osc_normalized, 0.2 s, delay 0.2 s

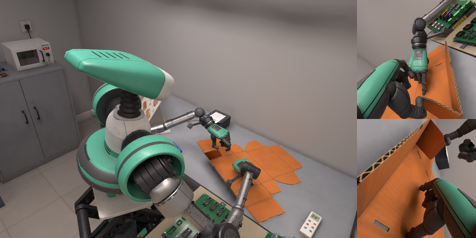R 553 -85 8, 51 0 -86, 6 100 4, 71, tips 7 -10 121, 15 108 123, 6 44 75, -10 41 66, -22 39 60. L 495 29 97, 18 -38 -91, -23 88 -41, 28, tips 16 -17 107, 16 -77 108, 6 -44 74, -10 -40 66, -21 -39 60. Base. Camera -129 -663 843, 39 75 -54, 90 -44 5

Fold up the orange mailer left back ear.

[0.000, 0.000, 0.000, 0.000, 0.000, 0.000, -0.17, 0.000, 0.000, 0.000, 0.000, 0.000, 0.000, 0.000, 0.000, 0.000, 0.000, 0.000, 0.000, 0.000, 0.000, 0.000, 0.246, 0.158, -0.008, 0.122, -0.034, 0.021, 0.41, 0.000, 0.000, 0.000, 0.000, 0.000, 0.000, 0.000, 0.000, 0.000, 0.000, 0.000, 0.000, 0.000, 0.000, 0.000, 0.000, 0.000, 0.000]
